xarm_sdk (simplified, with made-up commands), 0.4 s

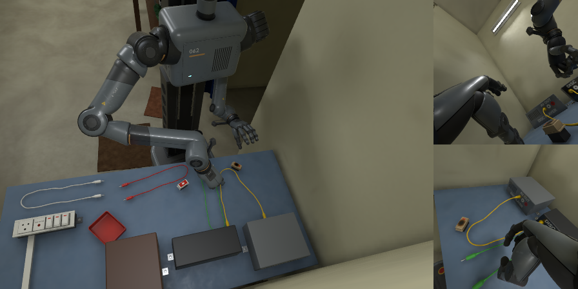R 430 -81 92, -36 10 -93, 87 41 -29, 11, tips 17 28 108, 26 66 109, 6 44 75, -13 40 66. L 336 133 98, 94 0 -35, -35 1 -94, 96, tips 17 13 122, 29 -106 123, 6 -107 125, -18 -107 121. Base. Camera 791 -381 1049, -44 34 -83, 41 90 15
right.set_servo_cartesian([429.8, -81.2, 91.6, -162.8, -13.6, 111.0])
right.set_gripper_position(95)
right.move_thumb(17.2, 27.6, 108.2)
right.move_index(25.7, 65.8, 109.3)
right.move_middle(5.6, 43.8, 74.6)
right.move_ring(-13.1, 40.4, 66.4)
left.set_servo_cartesian([336.1, 132.9, 98.3, -110.4, 0.3, -90.1])
left.set_gripper_position(850)
left.move_thumb(16.9, 12.7, 122.0)
left.move_index(29.1, -106.0, 123.5)
left.move_middle(5.6, -107.0, 124.6)
left.move_ring(-18.0, -107.0, 121.0)
base.move(0.0, 0.0, 0.0)

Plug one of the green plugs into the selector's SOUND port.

right.set_servo_cartesian([420.0, -92.1, 72.2, -166.9, -16.6, 128.6])
right.set_gripper_position(96)
right.move_thumb(17.1, 27.4, 108.2)
right.move_index(25.3, 65.4, 109.2)
right.move_middle(5.6, 44.1, 74.4)
right.move_ring(-13.2, 40.4, 66.5)
left.set_servo_cartesian([336.1, 133.0, 98.3, -110.4, 0.3, -90.1])
left.move_index(29.1, -105.9, 123.5)
left.move_middle(5.6, -106.9, 124.6)
base.move(0.2, 0.0, 0.0)
